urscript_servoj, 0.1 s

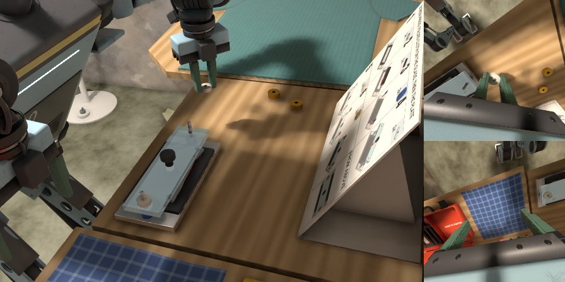R joints 134 63 -72 133 113 -106 74, 359 -261 192, 0 0 -100, 0 100 0, 110. L joints 125 63 -80 139 -81 97 -143, 354 248 105, 0 0 -100, 64 77 0, 24. Torso joints 307. Camera 799 -549 635, -39 70 -60, 90 42 -9
servoj([2.3453, 1.0930, -1.2579, 2.3191, 1.9747, -1.8546, 1.2993]) # right
rq_move(0) # right
servoj([2.1890, 1.1077, -1.3969, 2.4344, -1.4070, 1.6954, -2.5016]) # left
rq_move(200) # left
set_torso([0.307])

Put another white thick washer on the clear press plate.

servoj([2.1797, 0.9590, -1.3894, 2.4125, -1.4143, 1.6945, -2.4988]) # left
rq_move(210) # left
